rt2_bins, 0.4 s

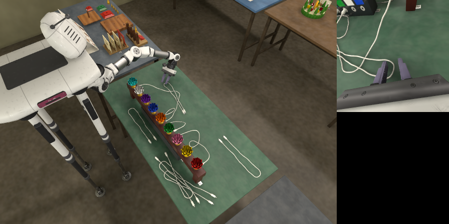R 750 19 827, -67 -23 -71, -32 95 -1, 29. Base. Camera 53 -1069 2248, 32 47 -82, 81 -58 -2

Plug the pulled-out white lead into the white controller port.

0 132 117 158 128 104 157 188 128 128 128
